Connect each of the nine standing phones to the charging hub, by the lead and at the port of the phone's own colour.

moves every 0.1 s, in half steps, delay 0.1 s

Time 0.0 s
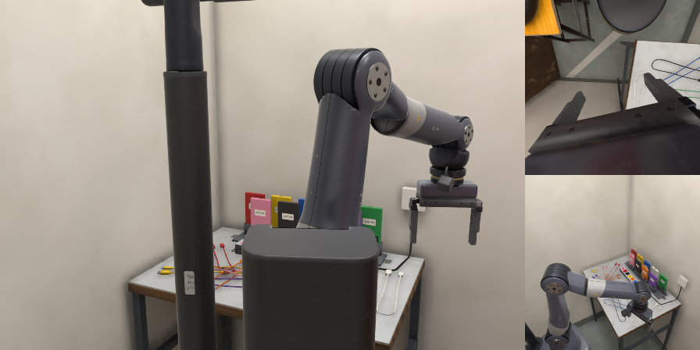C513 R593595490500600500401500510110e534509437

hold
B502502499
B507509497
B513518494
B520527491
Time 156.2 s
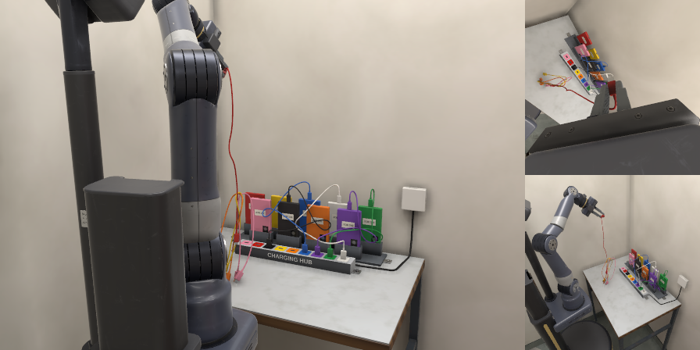C513 R473502574542564564535423553015e469508468

R502460499511494499500
R500482500
R502494499
hold
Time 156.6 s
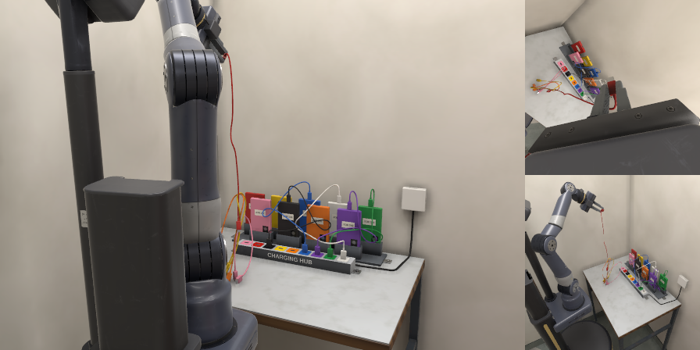C513 R473497574541560568533420551015e469508467

hold
hold
hold
hold
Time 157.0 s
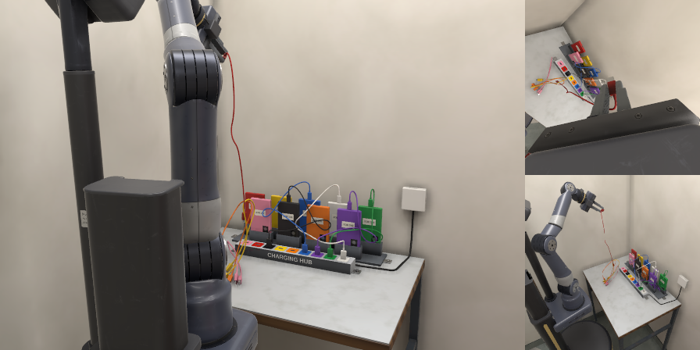C513 R473497574541561568533420551015e469508467

hold
hold
hold
hold
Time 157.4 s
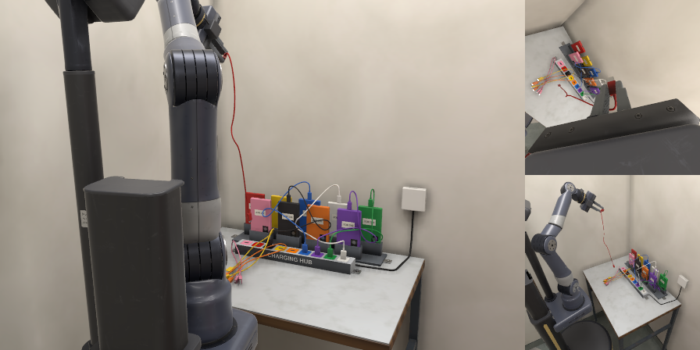C513 R473497574541561568533420551015e469508467

hold
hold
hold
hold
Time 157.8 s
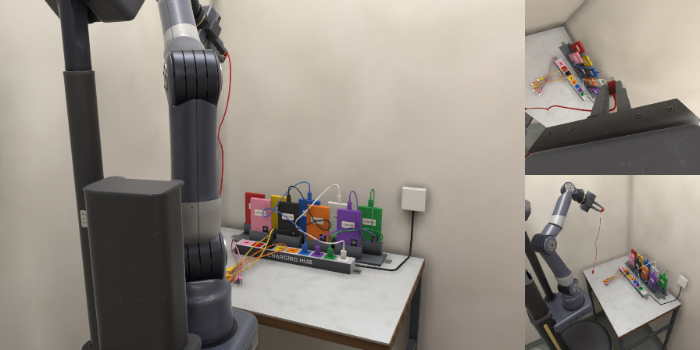C513 R473497574541561568533420551015e469508467

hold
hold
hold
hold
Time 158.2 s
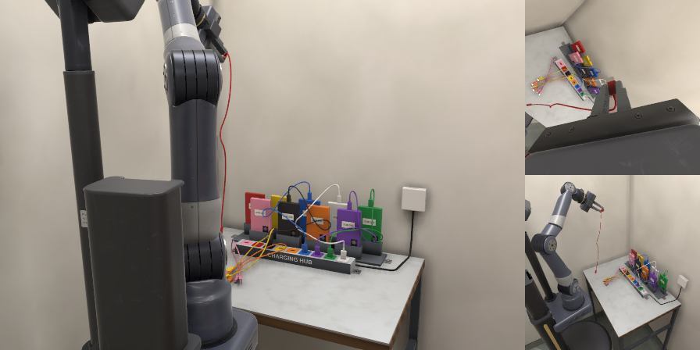C513 R473497574541561568533420551015e469508467

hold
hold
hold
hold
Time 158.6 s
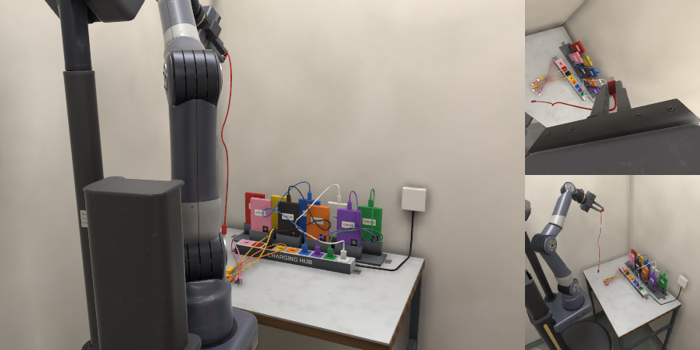C513 R473497574541561568533420551015e469508467

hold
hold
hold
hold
